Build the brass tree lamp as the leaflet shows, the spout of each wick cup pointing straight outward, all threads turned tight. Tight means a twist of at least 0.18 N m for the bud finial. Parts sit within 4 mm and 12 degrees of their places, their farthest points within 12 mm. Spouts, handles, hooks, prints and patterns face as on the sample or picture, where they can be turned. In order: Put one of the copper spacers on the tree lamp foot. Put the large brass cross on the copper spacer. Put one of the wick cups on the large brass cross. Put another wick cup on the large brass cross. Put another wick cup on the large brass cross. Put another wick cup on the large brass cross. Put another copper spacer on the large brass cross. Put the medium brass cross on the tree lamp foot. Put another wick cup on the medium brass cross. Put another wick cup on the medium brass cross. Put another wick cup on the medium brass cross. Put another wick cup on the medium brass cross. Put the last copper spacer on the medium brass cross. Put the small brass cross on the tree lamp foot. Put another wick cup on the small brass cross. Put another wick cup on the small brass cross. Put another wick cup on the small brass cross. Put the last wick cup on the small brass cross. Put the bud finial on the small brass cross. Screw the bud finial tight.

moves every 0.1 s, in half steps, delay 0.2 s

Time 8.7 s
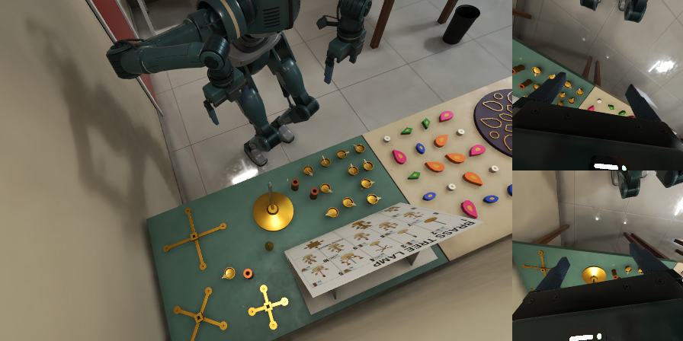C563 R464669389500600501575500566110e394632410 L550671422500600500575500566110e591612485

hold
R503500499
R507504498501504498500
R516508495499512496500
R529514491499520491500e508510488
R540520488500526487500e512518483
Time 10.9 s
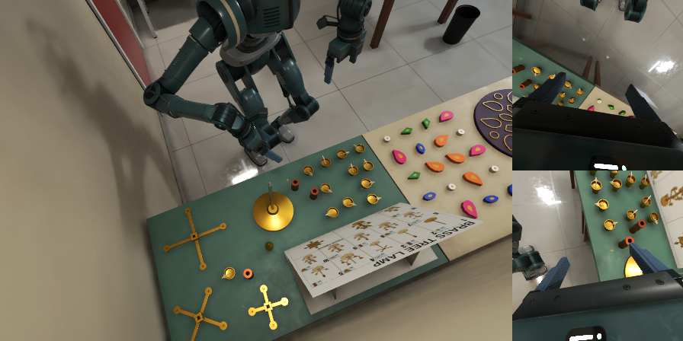C563 R494703370564577492517475405110e399678416 L550671422500600500575500566110e591612485

R468530481520542490500e486516535
R475520485515532492500e489510526
R484512490510520497500
hold
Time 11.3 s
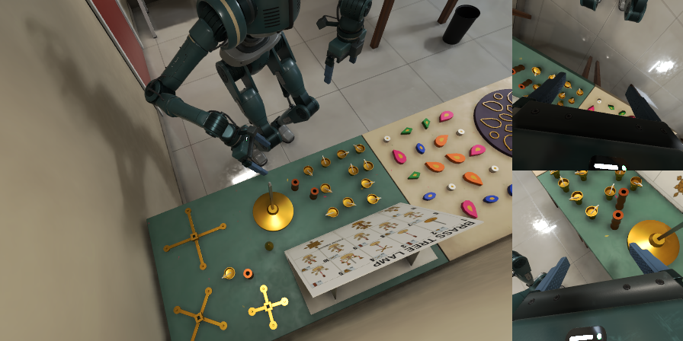C563 R488709366565574483484491402110e396682424 L550671422500600500575500566110e591612485

R498502499
hold
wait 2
R500494500e499496502 L500494500e500494500
R500482500e499484502 L500482500e500482500
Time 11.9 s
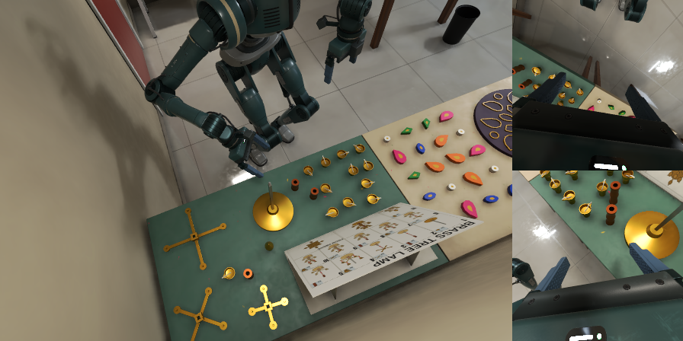C563 R487710365565574482481492402110e396682424 L550671422500600500575500566110e591612485

R500466500e499468502 L500466500e500466500
R500454500e500456500 L500454500e500456500
R500444500e498450499 L500446500e499450502
R502446501e498450499 L500446500e499452502
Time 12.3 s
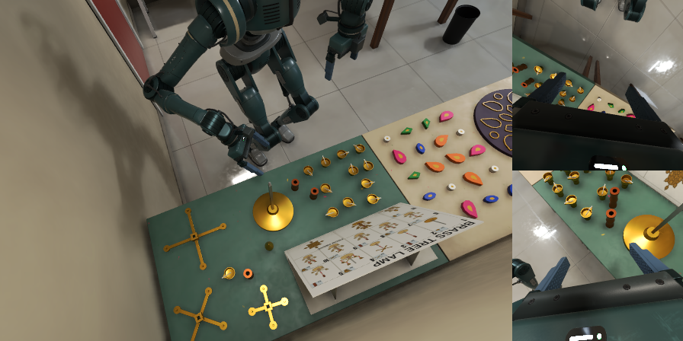C563 R487703365565574482481492402110e396676424 L550664422500600500575500566110e591605485

R502450501e498454499 L500450500e500454500
R500456500e499456502 L500456500e500456500
R500456500e499456502 L500456500e500454500
R500456500e499454502 L500456500e500454500
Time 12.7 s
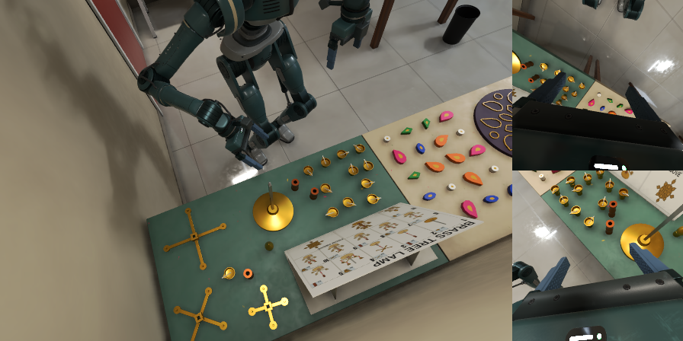C563 R487692365565574482481492402110e396666424 L550653422500600500575500566110e591596485

R500454500e499454502 L500454500e500454500
R500454500e499454502 L500454500e500454500
R500458500e499456502 L500458500e500456500
R500468500e499458504 L500466500e501460498
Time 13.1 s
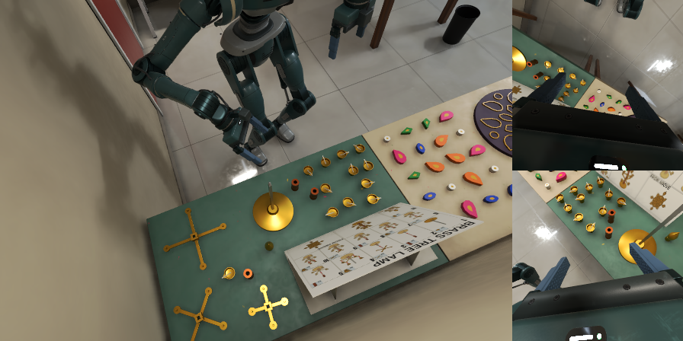C563 R487683365565574482481492402110e396657424 L550644422500600500575500566110e591586485

R500482500e499472504 L500482500e501474498
hold
L500500500
hold
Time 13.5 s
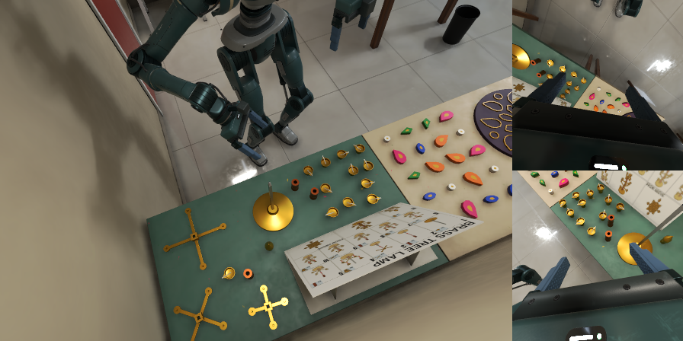C563 R487678365565574482481492402110e396651424 L550640422500600500575500566110e591580485

hold
hold
B503499498
B510495492
B521490482
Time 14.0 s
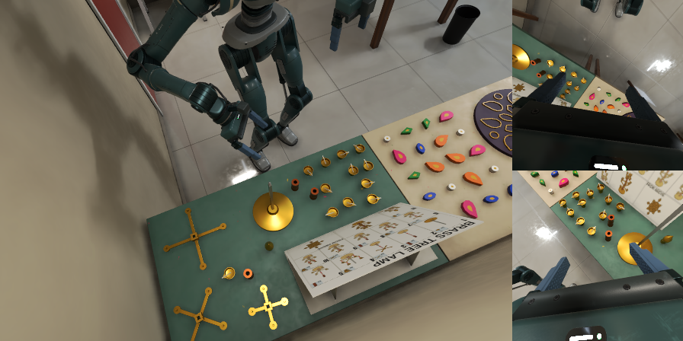C563 R487678365565574482481492402110e396651424 L550639422500600500575500566110e592580485

B533485473
B544480465
B552476458
B557472453
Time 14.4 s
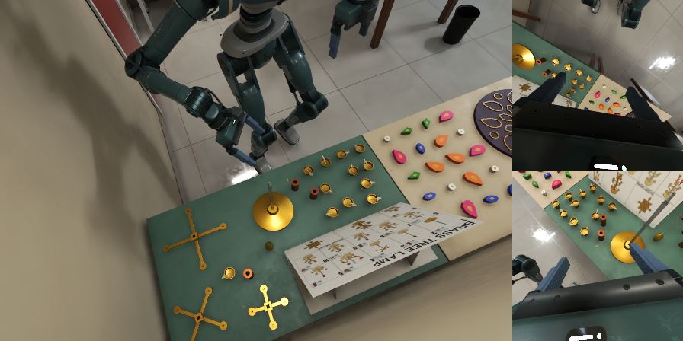C563 R482678355564574478476492403110e394651418 L549639408500600500579500561110e594580465

B559471450
B560470450
B559471451
B556473454
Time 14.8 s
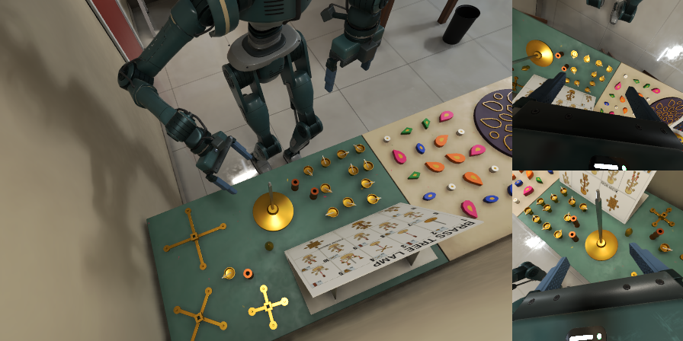C563 R468678332560574470463492408110e390651406 L541639375500600500587500550110e593580424

B550477458
B541481465
B532485474
B521490483
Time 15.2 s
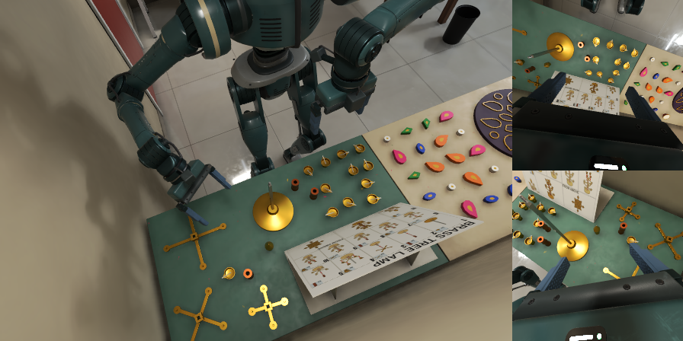C563 R452679312556574462451493413110e384651396 L530640345500600501592500539110e589580389

hold
hold
hold
hold
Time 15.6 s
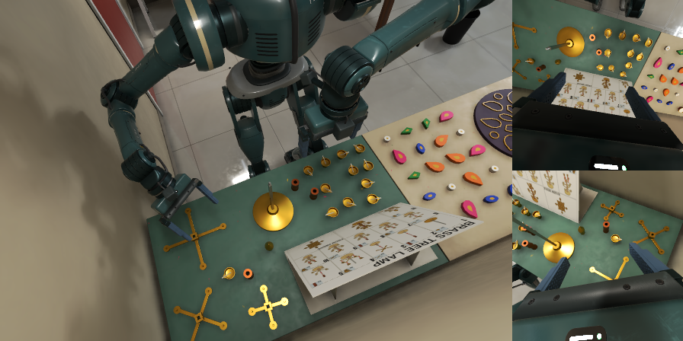C563 R446679305554574460448493415110e383651394 L526640335500600501594500535110e587580381

hold
hold
hold
R490512503501508498500 L499512504504492501500
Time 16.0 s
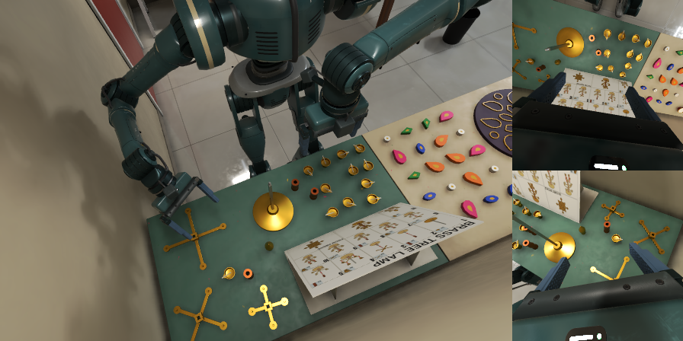C563 R446678306554574460448492415110e383651394 L526639336500600500594500535110e587580381

R481528506501516498460 L498528506508484503460
R470546513499524496460 L498546512513476506460
R463556517500530494460 L497556516516470510460
R458564517500534494500 L496562518518468510460
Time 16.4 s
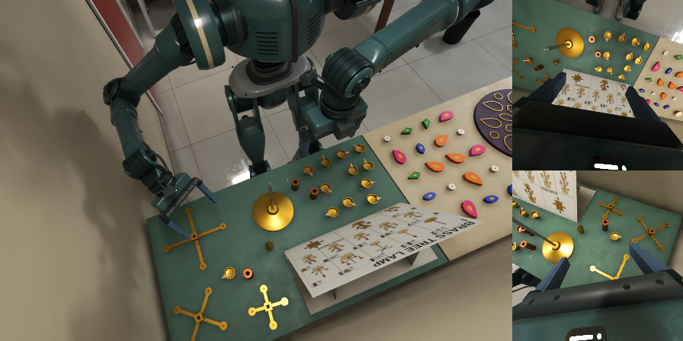C563 R444682307552573456441493419110e384654400 L526643337499600504591500542100e587583380

R456566517500536494500 L495562515517466512460
R454568518500536494460 L495562515514466513464
R454566518499536496460 L495562515514466513500
R456564519499536496460 L496562513514466513500e521538501
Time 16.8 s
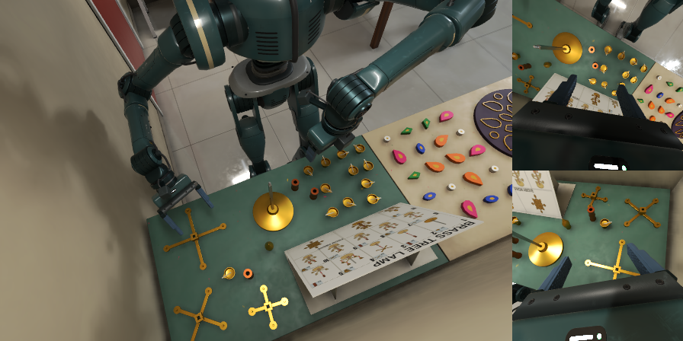C563 R435695311543571444423497436093e390662414 L525656341488598514579500562064e591592379

R458566517500534494460 L494562513514466515500e522538503
R465560511497530495467 L494560513511466517500
R473554504497524497500 L494560513511466517500
R487540496499514497500 L494560511509466518500
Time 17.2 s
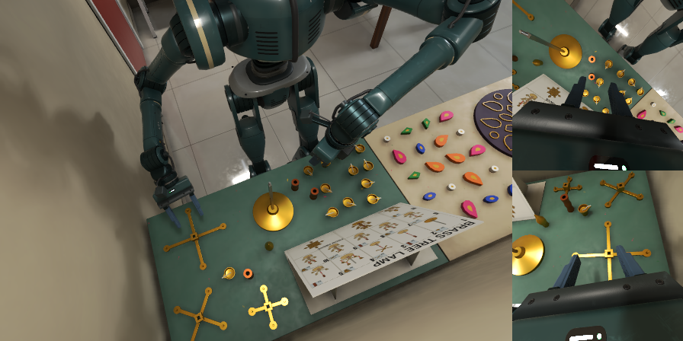C563 R426709314531569435410500457057e399668425 L524668343475595520561500579042e596600379

R495530490500506500500 L492560510509466518500
R499518489500502500500 L493560508508466520500
R503512492 L495560509506466519500
R501506496 L495560509504466518500
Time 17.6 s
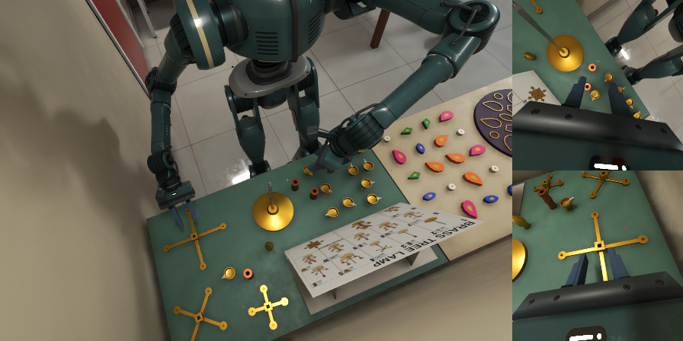C563 R423717313526568431406500465038e403671425 L522681346458589518540500592042e602610382

R501504498 L493558508504466518500
L495560509504466520500e523544525
L496560507502466520500e523544527
L496560507500466519500
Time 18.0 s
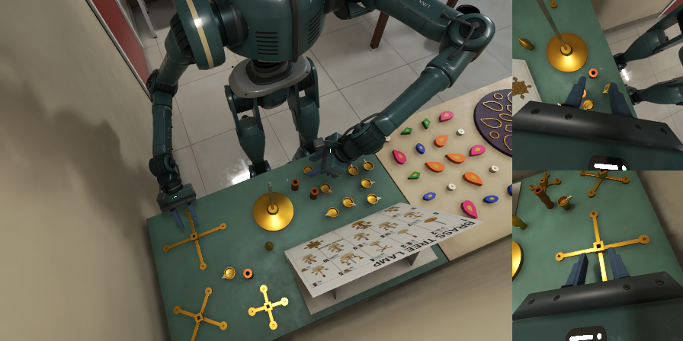C563 R424718312526568431406501465038e403671424 L521693348443582509516500599042e607620387

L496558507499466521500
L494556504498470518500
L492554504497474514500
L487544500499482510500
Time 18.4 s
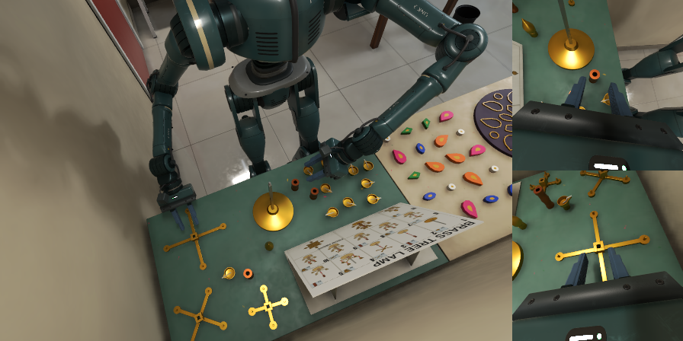C563 R424718312526568431406501465038e403672424 L520706349431573494492500600042e611631393

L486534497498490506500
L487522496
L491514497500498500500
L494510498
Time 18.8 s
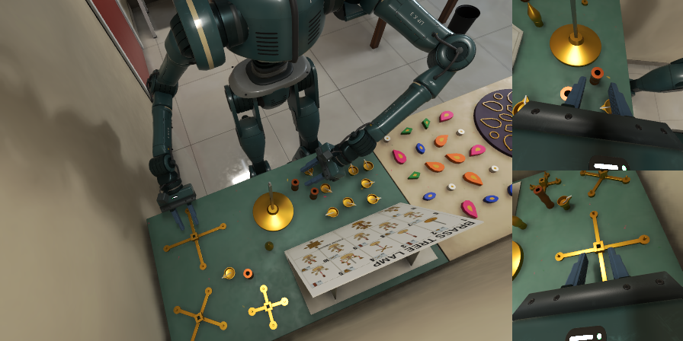C563 R424718312526568431406501465038e403672424 L517714349428568485481501598042e609638394

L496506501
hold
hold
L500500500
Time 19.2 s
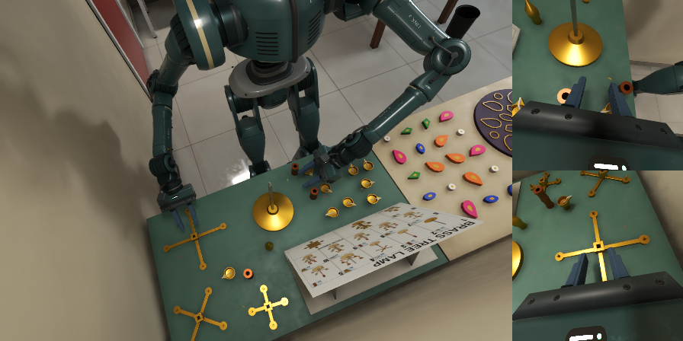C563 R424718312526568431406501465038e403672424 L516716349428568485480501598042e608639394

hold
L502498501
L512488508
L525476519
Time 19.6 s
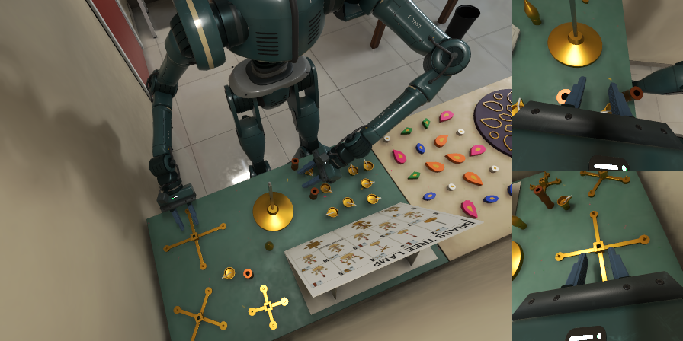C563 R424718312526568431406501465038e403672424 L516716349428568485480501598042e608638394

L533470534
L529472546
L509492549499502502500
L486514546e498488493
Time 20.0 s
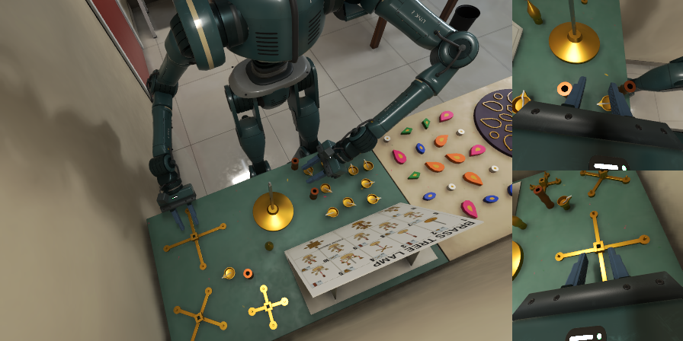C563 R424718312526568431406501465038e403672424 L521711354428568485480501598042e615633398

L478524535e483490475
L478520522e480490472
L485516514e484496480
L490510509e488496485
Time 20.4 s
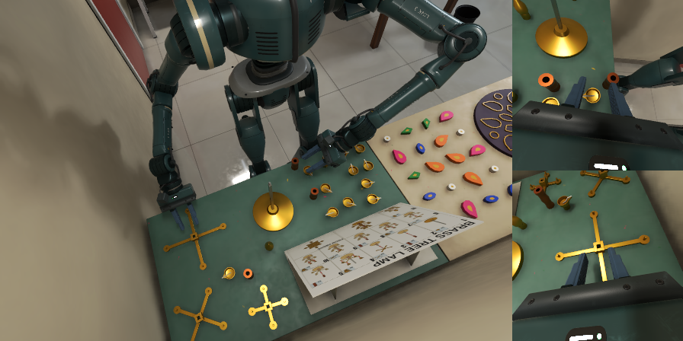C563 R424718312526568431406501465038e403672424 L519713362428567485481501598042e613631395

L494506504e493494489
Le494494492
L497502501e497494495
Le500500500
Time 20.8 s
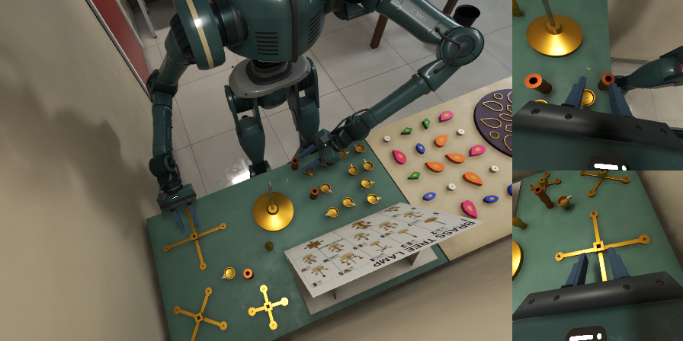C563 R424718312526568431406501465038e403672424 L517715364428567485481501598042e611630393

hold
hold
L498500512
L501500522
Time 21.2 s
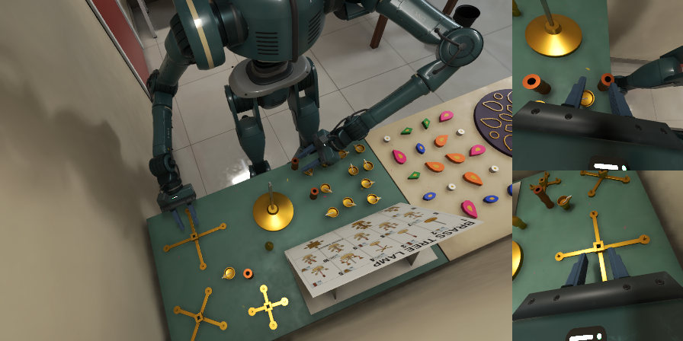C563 R424718312526568431406501465038e403672424 L517715364428568485481501598042e611630393

L504498520
L505498516
L503500510
L500500506e484484484
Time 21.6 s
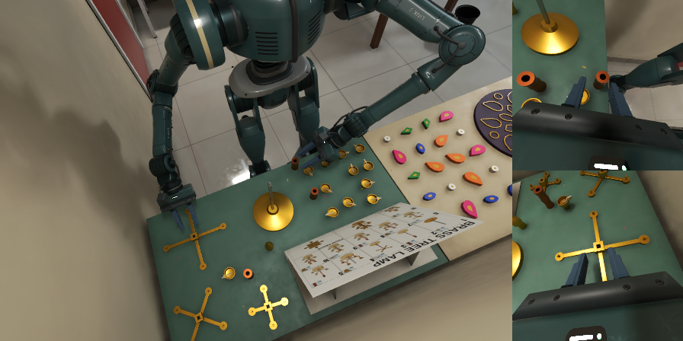C563 R424718312526568431406501465038e403672424 L517715367428567485481501598042e608623388

Le487488487
Le496492494
Le500500500
L500500500e500500500
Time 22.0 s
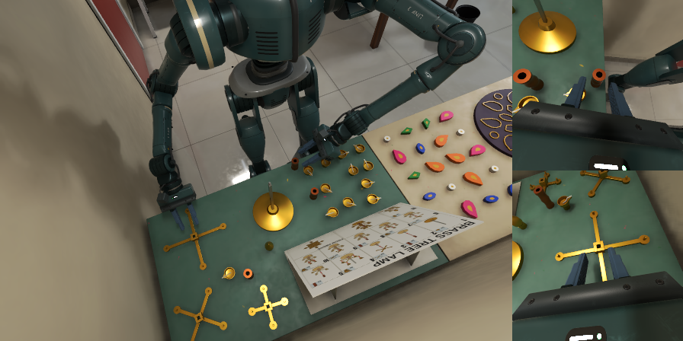C563 R424718312526568431406501465038e403672424 L518715369428568485481501598042e606621386

Le500500500
Le502500501
L498502499
L486512497
L475524494
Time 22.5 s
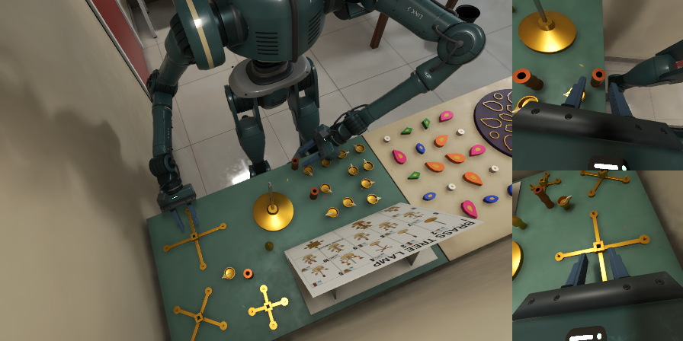C563 R424718312526568431406501465038e403672424 L518716369428568486481501598042e606621386

L468530494501498498500e460520474
L470530494
L478524497
L484518497e490522499
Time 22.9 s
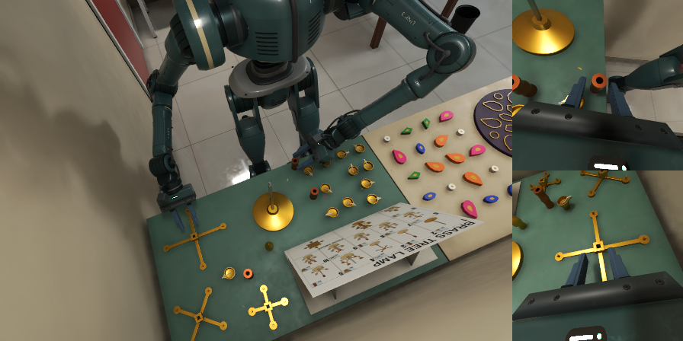C563 R424718312526568431406501465038e403672424 L512721368428568485480501598042e598624381

Le501516504
L498502499
hold
L500500500500500500460
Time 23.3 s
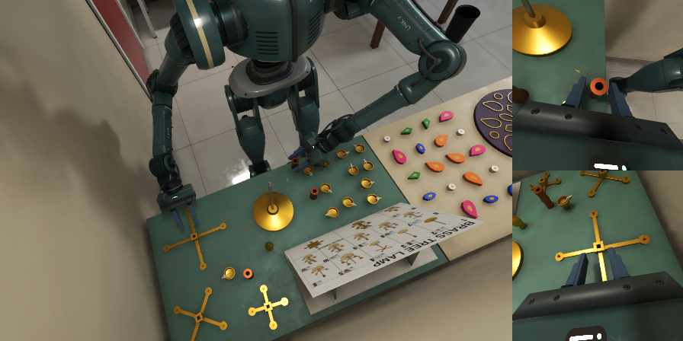C563 R424718312526568431406501465038e403671424 L510723367428568485480501598042e597628381

L500500500500500500460
L500500500500500500463
hold
hold
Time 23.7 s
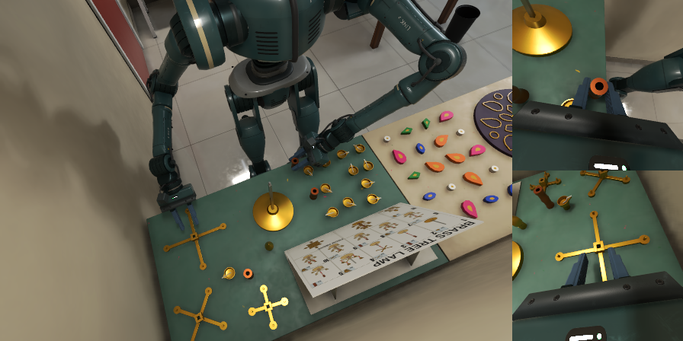C563 R424718312526568431406501465038e403671424 L510723367428568485480501598025e597627381

hold
L498496499
L497476497500502500500
L491452495
L476426483500504500500
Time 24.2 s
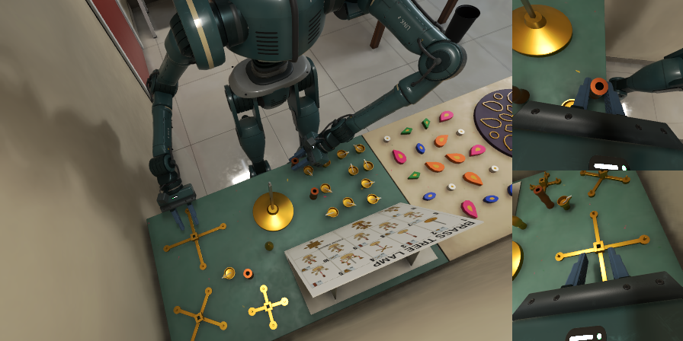C563 R424718312526568431406501465038e403671424 L509722367428568485481501598025e597626380

L462410474500508500500
L452400467500510500500
L450402466499512502500
L451402464499512502500
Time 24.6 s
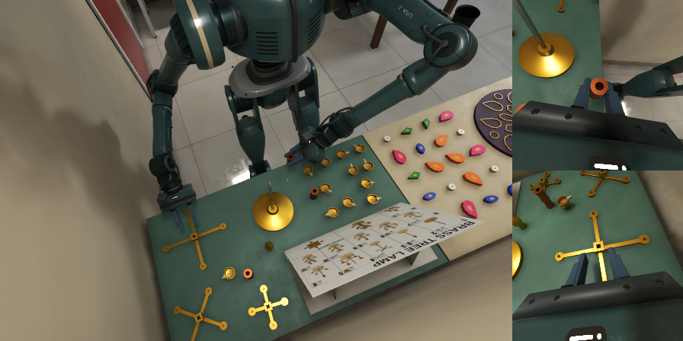C563 R424718312526568431406501465038e403671424 L503704362428568489485501599025e593611376

L452402461500510500500
L454404455500510500500
L459406448500510500500
L466410438499510502500
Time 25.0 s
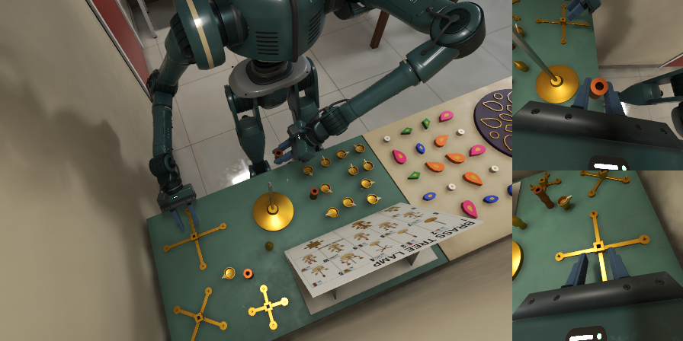C563 R424718312526568431406501465038e403671424 L492684354427569495493501600025e591602376

L473414432499512502500
L479422425499512502500
L484430423500510500500
L489446433500508500500
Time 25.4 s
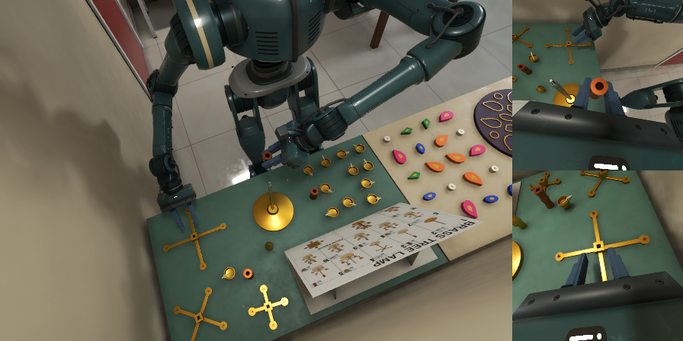C563 R424718312526568431406501465038e403671424 L486666340427568500501501600025e589604375

L490460448500506500500
L493476466
L495490477500502500500
L496500488
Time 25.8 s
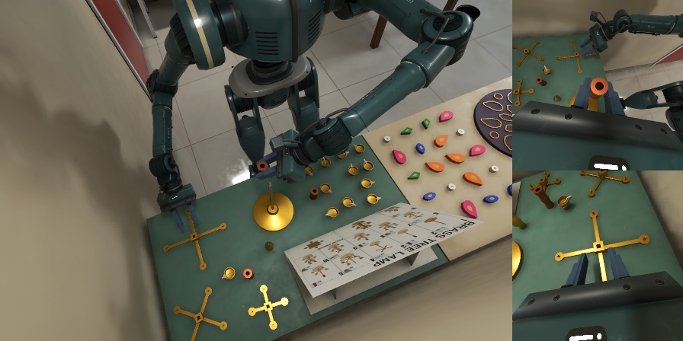C563 R424718312526568431406501465038e403671424 L484657329427568504506500600025e583605372

L498506493
L499506497
hold
hold
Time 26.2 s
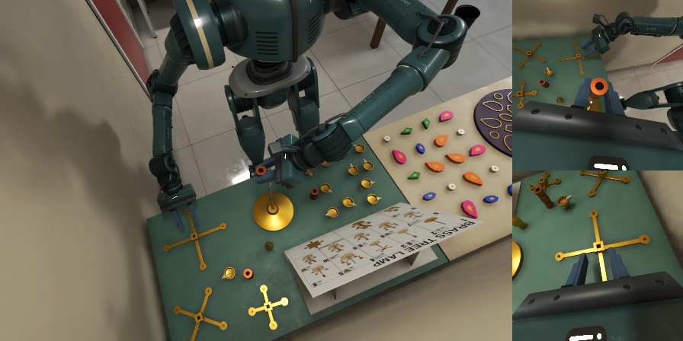C563 R424718312526568431406501465038e403671424 L484658327427568505506500600025e581606372

L499500502
hold
hold
R505510485 L513500498
R508522471500502500500 L525502496
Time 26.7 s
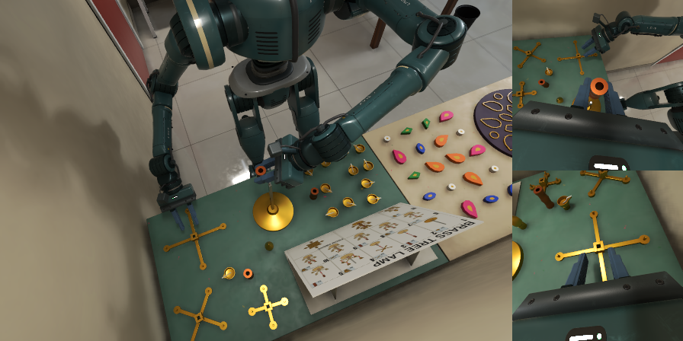C563 R424718312526568431406501465038e403671424 L483658327427568504506500600025e581606372

R510526465 L525504496
R510526470 L518504498
R508522477 L508506501
R505516485500500500462 L502508501
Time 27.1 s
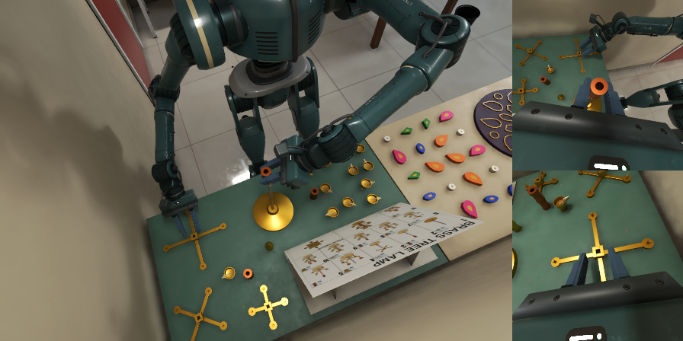C563 R425722307525568431406501466038e406675418 L487659327427568504506500600025e584607373

R503508492 L500514500
L500520500
L500522500
R500500500 L500520500
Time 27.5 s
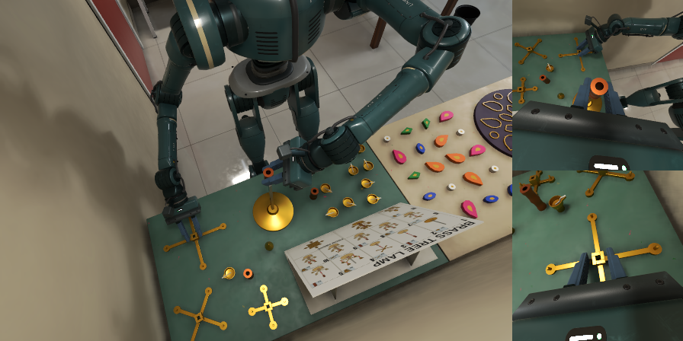C563 R426725304525568431406501466023e407676416 L488661327427568504506500600025e584609373

L500520500
L500524500
L500534500
L500546500
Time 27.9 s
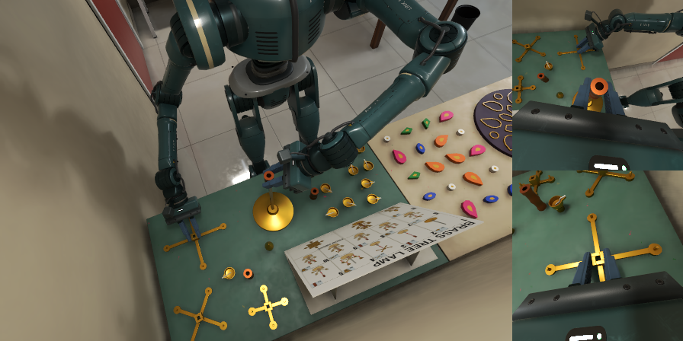C563 R426725304525568431406501466022e407676416 L488666327427568504506500600025e584612372

L500562500
L502574501
L502580501
L502582501
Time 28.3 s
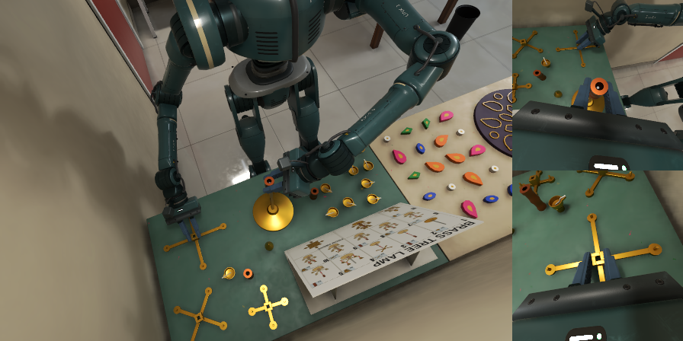C563 R426725304525568431406501466022e407676416 L488676327427568505507500600025e583620372

L500580500
L500580500
L500580500
L502580501
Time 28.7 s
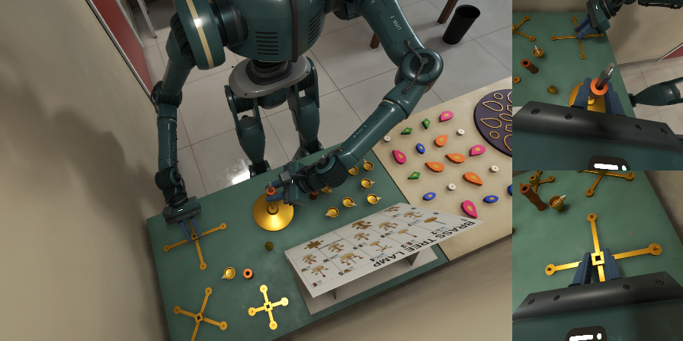C563 R426725304525568431406501466022e407676416 L488693327427568505507500600025e579631373

L500572500
L500562500
L500546500
L500532500
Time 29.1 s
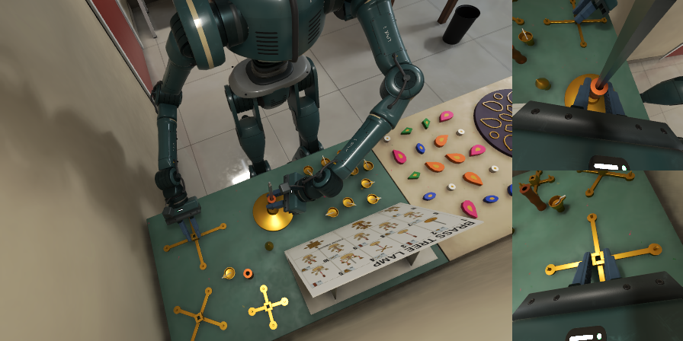C563 R426725304525568431406501466022e407676416 L488709327427568505506500600025e574642375

L503520499
L500512500
L500504500
hold
